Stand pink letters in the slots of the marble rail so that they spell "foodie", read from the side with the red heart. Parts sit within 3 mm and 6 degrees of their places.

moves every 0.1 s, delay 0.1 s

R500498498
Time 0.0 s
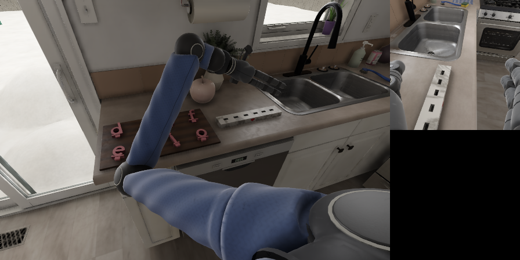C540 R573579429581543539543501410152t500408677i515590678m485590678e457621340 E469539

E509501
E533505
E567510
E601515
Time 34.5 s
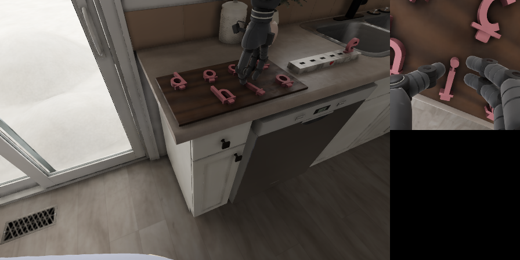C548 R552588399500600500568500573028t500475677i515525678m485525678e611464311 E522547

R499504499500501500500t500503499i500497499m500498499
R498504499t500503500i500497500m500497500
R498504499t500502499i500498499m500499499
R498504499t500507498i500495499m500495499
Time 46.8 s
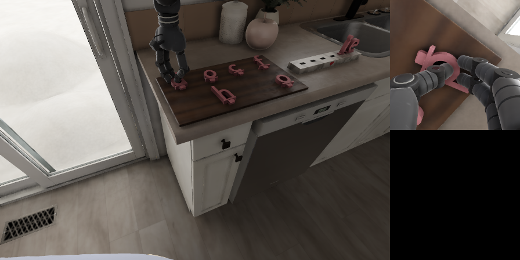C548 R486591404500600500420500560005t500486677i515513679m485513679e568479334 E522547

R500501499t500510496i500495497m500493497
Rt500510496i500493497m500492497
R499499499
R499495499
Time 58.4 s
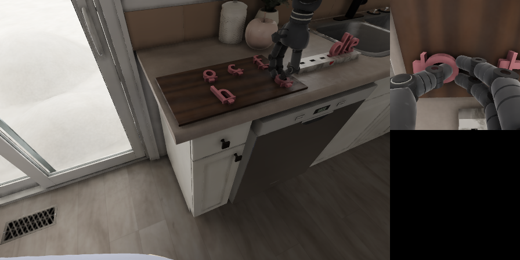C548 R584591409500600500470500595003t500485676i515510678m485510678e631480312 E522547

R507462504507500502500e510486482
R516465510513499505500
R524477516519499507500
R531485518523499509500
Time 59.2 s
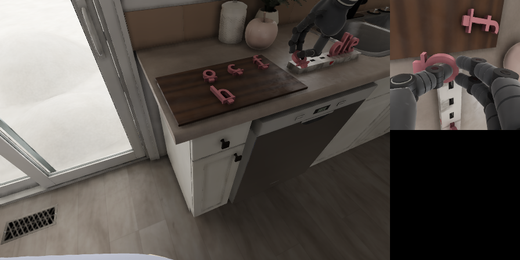C548 R600574421484590542472456585003t500485676i515510678m485510678e660485286 E522547

R532491514526499510500e549548455
R532493513525499510500
R532494513525498509500
R533495512526499509500
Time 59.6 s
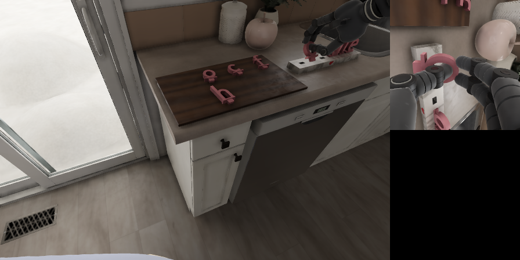C548 R613570428473568568478426564003t500485676i515510678m485510678e679502269 E522547

R533497512526499509500
R534498511526499510500e523557473
R533500512526498510500e517554480
R533504512526499509500
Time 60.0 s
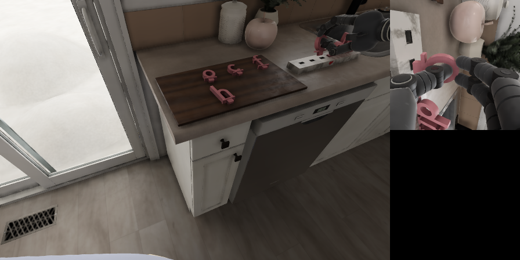C548 R627567434465537586488407535003t500485676i515510678m485510678e691523256 E522547

R531508511524499508500
R523516509519499507500
R514523507513500505500
R505517504508500503500
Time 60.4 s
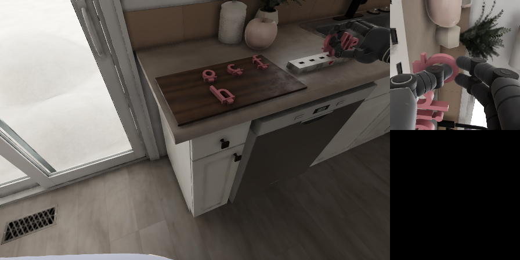C548 R639570439461505592498400505003t500485676i515510678m485510678e694542254 E522547

R500506501504500501500
hold
hold
hold
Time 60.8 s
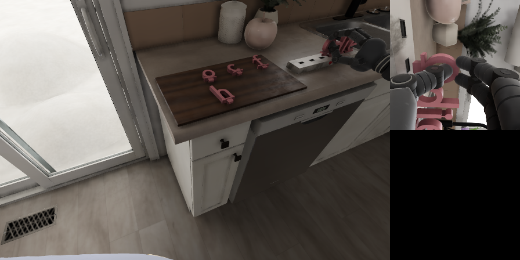C548 R641574440461498592500400498003t500485676i515510678m485510678e694549256 E522547

R498500500502501500500
R496501500503502500500
R496502500
R498502500e499501504
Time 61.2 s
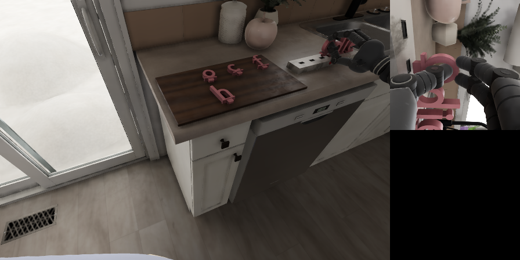C548 R640575440462496593501400496003t500485676i515510678m485510678e694550256 E522547

R499503499
R499502499
R498503499
R498503500500500499500
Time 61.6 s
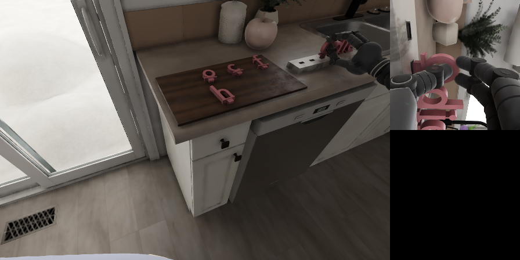C548 R641577440462496593501400495003t500485676i515510678m485510678e693550257 E522547

R498503500
R499503500
R499504499
R498504499
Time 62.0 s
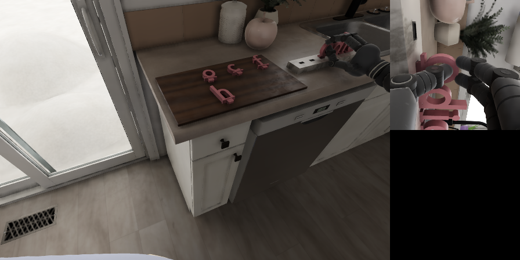C548 R641579440462496593500400495003t500485676i515510678m485510678e693551257 E522547

R498503499
R498502499
hold
hold
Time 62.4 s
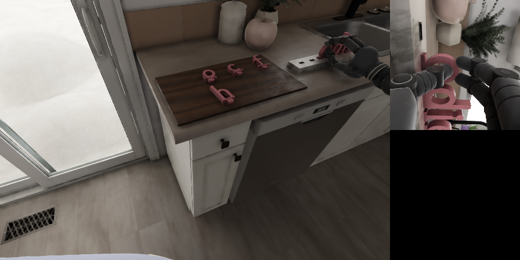C548 R641580440462496593500400495003t500486676i515511678m485511678e693552257 E522547

R498500500t500507498i500492497m500492497
hold
Rt500505498i500494498m500494498
R498500499t500502499i500498499m500498499
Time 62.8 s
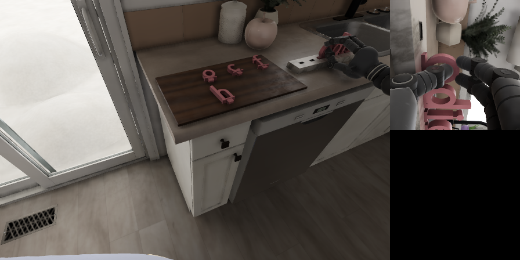C548 R641580440463496593500400495003t500486676i515511678m485511678e693552258 E522547

R499499498t500499500i500501500m500501500
R500498496t500498500i500502500m500502500
R500496491t500496500i500503500m500503500
R500491478498500499500t500495500i500504500m500504500
R496486468494500498500t500486500i500513500m500514499
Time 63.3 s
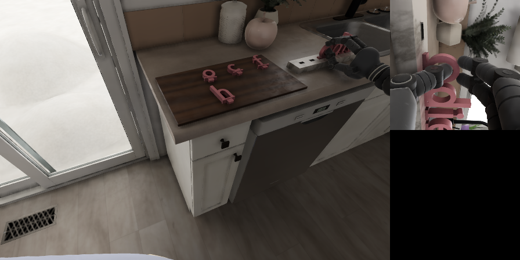C548 R641580439462496593500400496008t500484676i515514678m485514679e694552256 E522547

R473487474487501497500t500487501i500515500m500515500e504471481
R447492486481502495500e498461501
R433497495478502493500t500496500m500506500e492458519
R433498496477502493500e487454529
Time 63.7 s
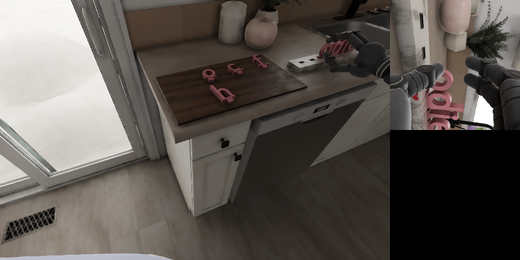C548 R631577429464512593496401512034t500470677i515527678m485527678e695541249 E522547

R435498496476502493500e480451540
R436496496476502493500e473446547
R435496496476502493500e466445553
R436497496477502493500e460451557
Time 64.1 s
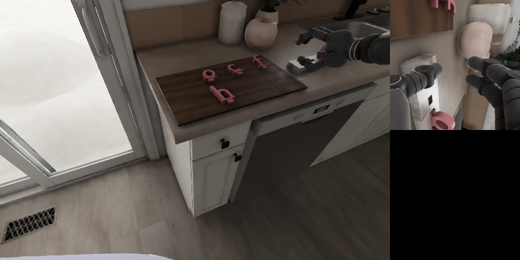C548 R600578427470548583487412546038t500469676i515530678m485529678e684516269 E522547

R439497497478502493500
R441498497479502493500
R441498497479502493500e443458557
R442498498479502494500e439461554
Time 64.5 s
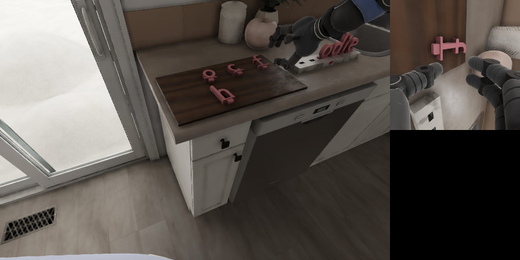C548 R579578425477570568482428567038t500469676i515530678m485529678e670503286 E522547

R443498498480502494500e435466551
R444499498480502494500e432472549
R444499498480502494500e429477547
R445500498481502495500e428482544
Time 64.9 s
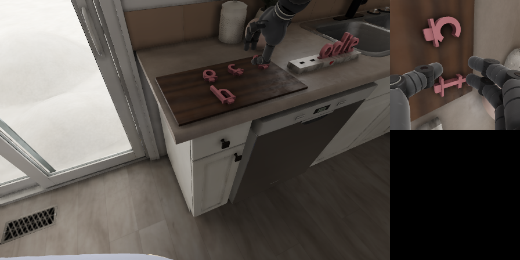C548 R557578423485587546479452585038t500469676i515530678m485529678e644487307 E522547

R446500498482502495500
R448500498483502495500
R450502498483502495500
R452504498484502495500e422499531
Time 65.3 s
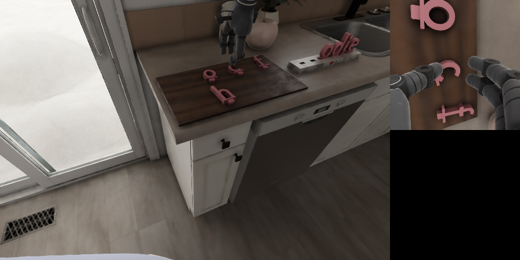C548 R535579421493597522479477595038t500469676i515530678m485529678e615481323 E522547

R458510499486501495500e427500524
R469518499490501496500e440498515
R482518499494501498500e462497507
R493509499
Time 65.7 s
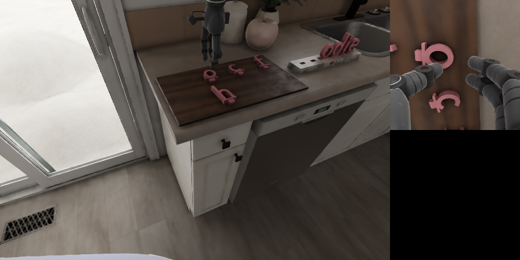C548 R519584420500600502481498598038t500469676i515530678m485529678e586480332 E522547

R499501499
hold
hold
hold
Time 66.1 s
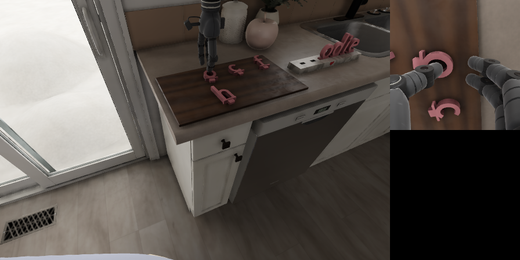C548 R517586420500600500481500598038t500469676i515530678m485529678e582479332 E522547

hold
R500499499
hold
R500499499
hold
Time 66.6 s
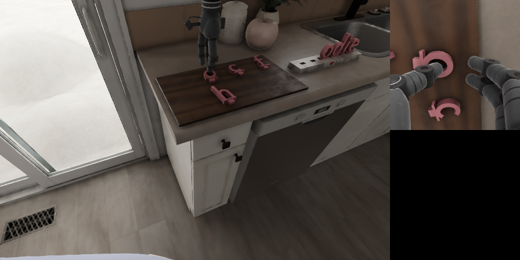C548 R517586420500600500481500598038t500469676i515530678m485529678e583479332 E522547

hold
Rt500504500i500495500m500496500
R500500498m500495500
R500502496t500504500i500494500
R500503495t500504500i500494500m500495500
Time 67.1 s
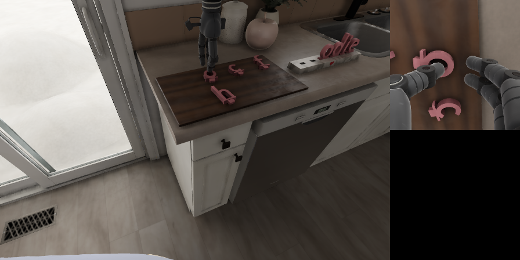C548 R518587420500600500481500598031t500472676i515526678m485526678e583479332 E522547

R500504495t500504500i500494500m500495500
R500503495t500504500i500494500m500495500
R500503496t500504500i500494500m500495500
R499503497t500504500i500494500m500495500
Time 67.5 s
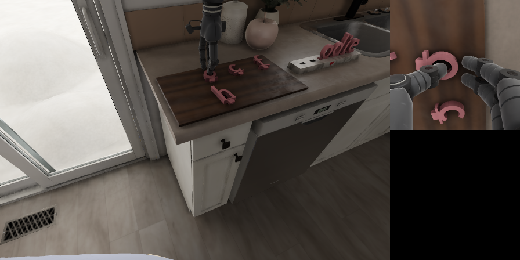C548 R518589418500600500481500598021t500477676i515519678m485521678e585480332 E522547

R499503498500501500500t500504500i500494500m500495500
R499503499t500504500i500494500m500495500
R499503499t500504500i500494499m500495500
R499503499t500504500i500494499m500495500
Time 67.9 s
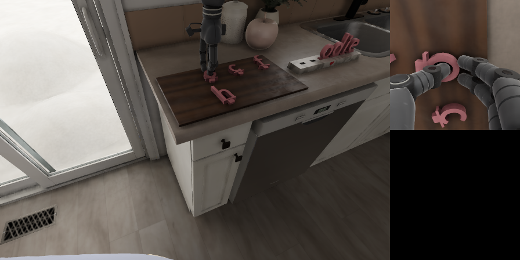C548 R518591418500600500482500598010t500481676i515513678m485515678e586481333 E522547

R499502500t500504500i500495500m500495500
R499502500t500499500i500499500m500495500
Rt500501500m500498500
Rt500504498i500497498m500498498
Rt500508497i500494498m500496498
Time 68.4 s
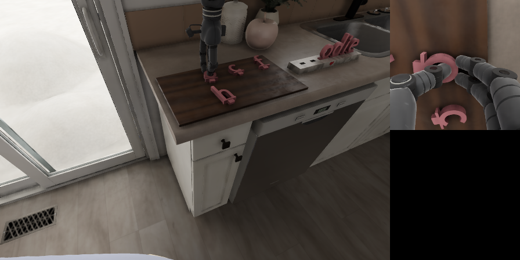C548 R518591418500600500482500598005t500483677i515510678m485510678e586482333 E522547

R499501499t500511496i500492497m500494497
R499496499
R500490499501500500500t500509497
R505475500503500500500i500492497e504487491
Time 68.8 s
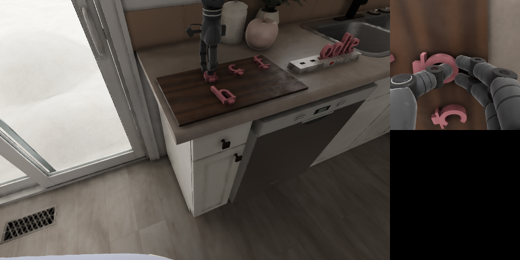C548 R518590418500600500482500598003t500485676i515510678m485510678e586481333 E522547

R513463502506500501500e513478483
R527467505511499503500e536478476
R539479507515498505500e559489473
R546487508518497506500e572499471
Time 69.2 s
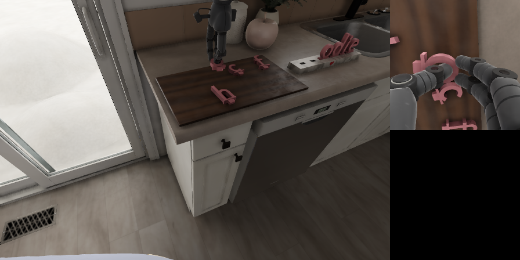C548 R527579420497599512481488597003t500485676i515510678m485510678e594474326 E522547

R548488508519497506500e575505468
R548488507520498506500e574509465
R548489506520498506500e573514463
R549490506521498506500e572520461
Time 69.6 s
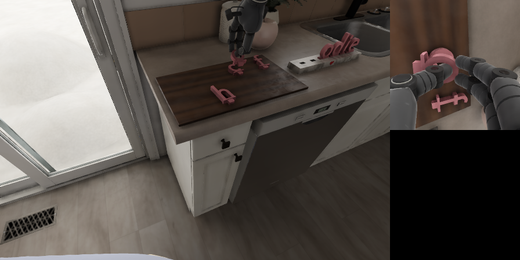C548 R546574424488592538480460590003t500485676i515510678m485510678e623473313 E522547

R551491505521497506500e570525458
R552492505521497506500e569532456
R552493505521497507500e566538455
R552494504521498507500e563544454
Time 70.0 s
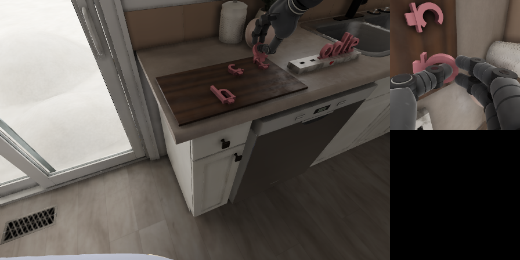C548 R570570428478573565482431570003t500485676i515510678m485510678e658485291 E522547

R554494504522498506500e560550453
R556496504523497507500e557557451
R558497504523496507500e552562450
R562499504524497507500e546566451
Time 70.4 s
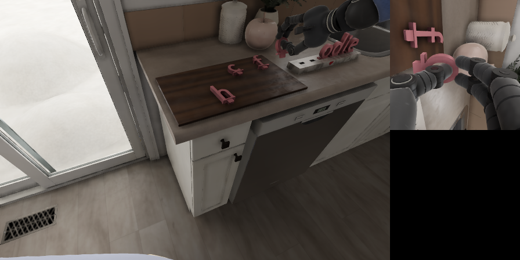C548 R593567431469547583487412545003t500485676i515510678m485510678e680506271 E522547

R563499504525497508500e538567455
R563503504526497508500e529565463
R562506505526497507500e520563475
R550514505521498505500e512555488
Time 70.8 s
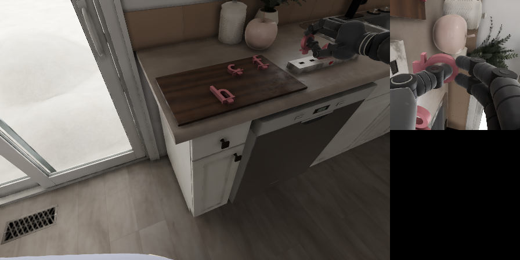C548 R616567433463517591495402517003t500485676i515510678m485510678e690524258 E522547

R532522504514498504500e505543500
R514519503508499502500
R503509501504500501500
hold
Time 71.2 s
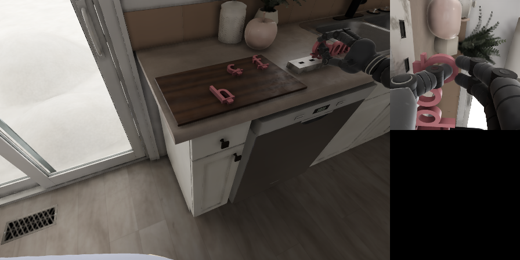C548 R628573434461500592499400500003t500485676i515510678m485510678e693540255 E522547

hold
hold
hold
hold
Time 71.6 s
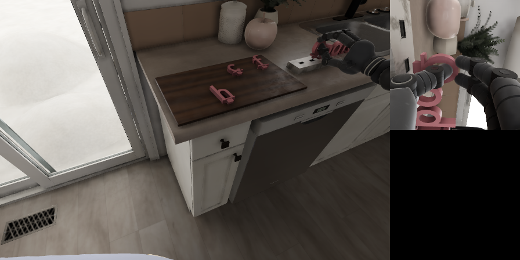C548 R628574434461499592500400499003t500485676i515510678m485510678e694542256 E522547

R498498500
hold
R498498500
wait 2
R498499500501500500500
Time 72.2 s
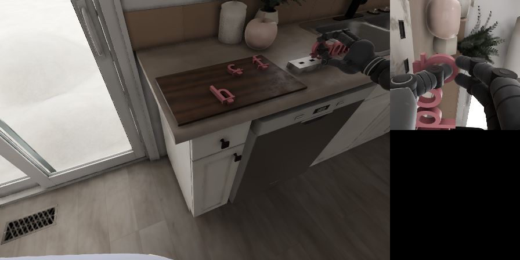C548 R628574435461499592500400499003t500485676i515510678m485510678e693542256 E522547

R498501500502499501500
R499503499502499501500i500491496
R499504499
R499503499
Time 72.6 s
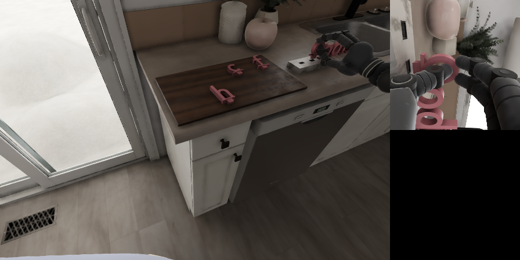C548 R628575435461497592501400497003t500485676i515509678m485510678e693544256 E522547

R498503500
R499502500
R499502500
R499502499
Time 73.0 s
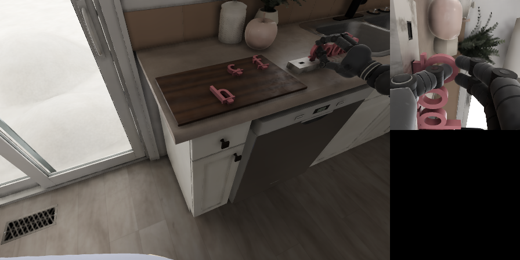C548 R628577435461497592501400497003t500485676i515509678m485510678e693545257 E522547

R498503499
R498504499
R499504500
R499504500
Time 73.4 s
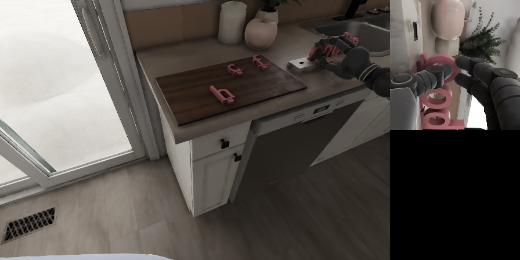C548 R628579435461497592501400497003t500485676i515509678m485510678e693546257 E522547

R499503500
R498502499
Re499499503
hold
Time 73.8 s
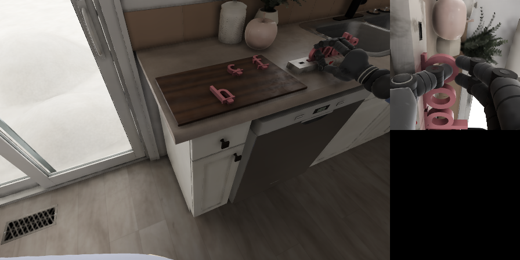C548 R628580435461497592501400497003t500485676i515510678m485510678e693546258 E522547

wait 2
Rt500505498i500494497m500496498
R499499498t500501500i500498500m500499500
R500498496t500499500i500501500m500501500
R502496491t500497500i500502500m500502500
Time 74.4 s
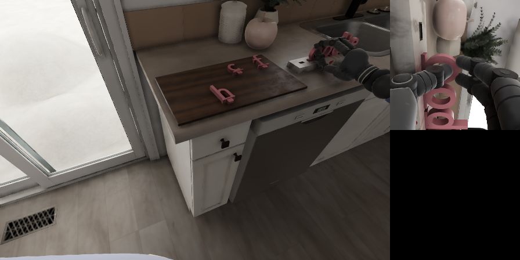C548 R628580434461497592501400497004t500485676i515511679m485511678e693545257 E522547

R506491479500499496500t500496500i500503500m500503500
R509487468499499491500t500495500i500507500m500507500
R502488474497498480500t500487500i500516500m500515500e505472473
R492492487495497469500t500480500i500523499m500522500
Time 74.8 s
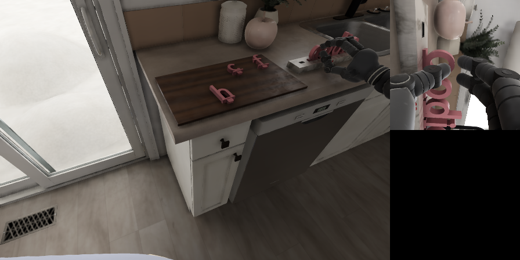C548 R631578427460499592495400497011t500481676i515514679m485514678e696543248 E522547

R486495497494496464500t500479500i500524500m500523500
R486498498493495463500t500486500e491455507
R486497497493493463500e488451511
R486496497493490464500i500503500
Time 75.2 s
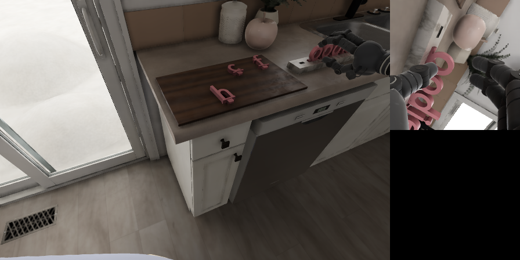C548 R627577423461524589450414501056t500459677i515538678m485538678e694526247 E522547

R486496498493487465500e486464518
R486497498492485466500
R486497498491482468500
R486496499491479470500e476462529
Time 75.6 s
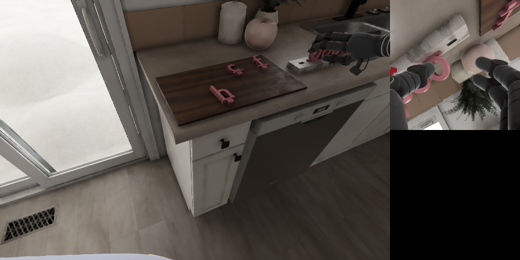C548 R621577422465553577411454492061t500457677i515541678m485541678e685505256 E522547

R486497499491476472500e476469532
R485498499492473475500e472468534
R485497499492471478500e471472536
R485497499492469480500e470478538
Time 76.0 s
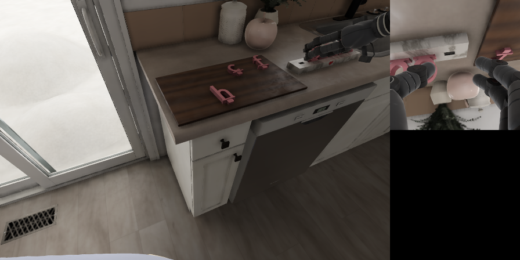C548 R617578421466572560407485465061t500457677i515541678m485541678e678494265 E522547

R485498500492468482500e467479540
R484499501493467484500e464482543
R482499503494464484500e458480545
R479499506497462484500e448473546
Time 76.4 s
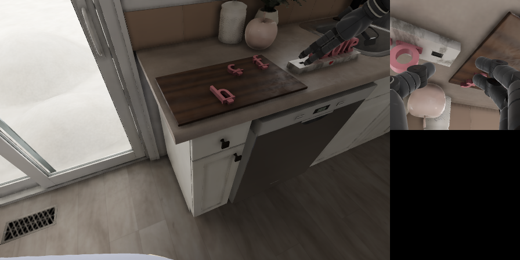C548 R611577420464588533436503423062t500457677i515541678m485541678e660482284 E522547

R475499511501460483500
R473499514505459482500
R472500517507457483500
R471500518508456484500
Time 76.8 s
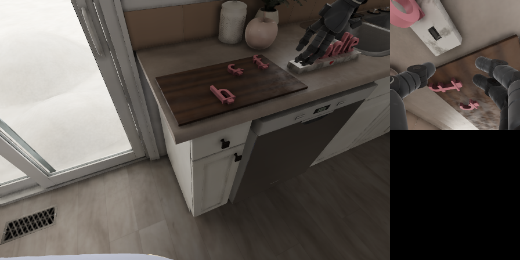C548 R602578424473595517493515401062t500457677i515541678m485541678e637469299 E522547

R471501519507455485500
R471499519506455486500
R470500519505454487500
R471500519504454488500
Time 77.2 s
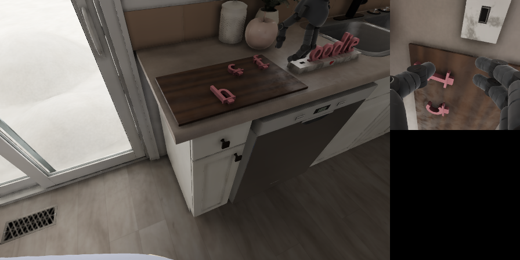C548 R592578431482598512551519416062t500457677i515541678m485541678e617463307 E522547

R472499518502455489500e449505529
R472499517500457490500e457514530
R474502517499458492500e461520530
R475505517498460493500e460524530
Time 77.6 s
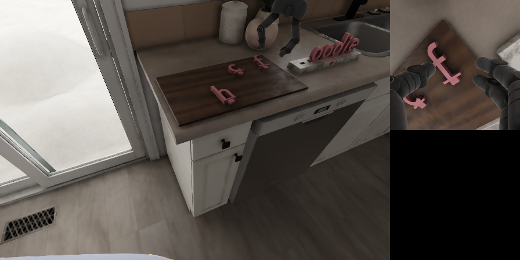C548 R579579440493600505596508474062t500457677i515541678m485541678e592465320 E522547

R478510514498466494500e466526528
R483518509498475495500e477525524
R490519505499485497500e487520517
R496510502500494498500e494513510
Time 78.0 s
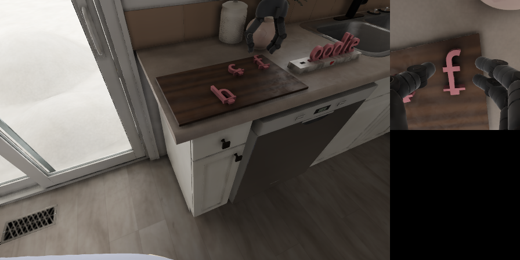C548 R572583445499600500599501516062t500457677i515541678m485541678e583472327 E522547

hold
hold
R499498499500500500500
hold
